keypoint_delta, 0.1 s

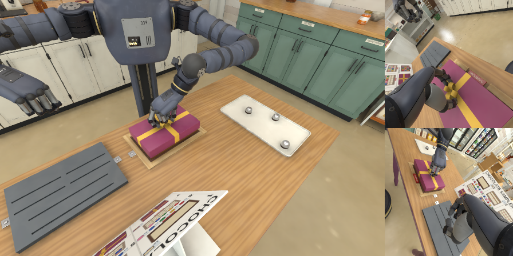R -372 336 364, 0 100 0, 98 0 -19, 0, tips 17 35 107, 18 58 108, 7 43 74, -10 40 66, -21 39 60. L -80 454 468, 2 100 0, 90 -2 44, 40, tips 15 -19 124, 24 -74 125, 6 -75 125, -11 -42 56, -22 -42 51. Base. Camera 515, 3 72 69, 100 -4 0

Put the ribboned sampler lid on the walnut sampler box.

R500500500496500501505500500t500500500i500500500m500501500r500500499l500501499 L503505500483500493509498506t501485497i499508498m500506498r500500500l501501501 B500500500
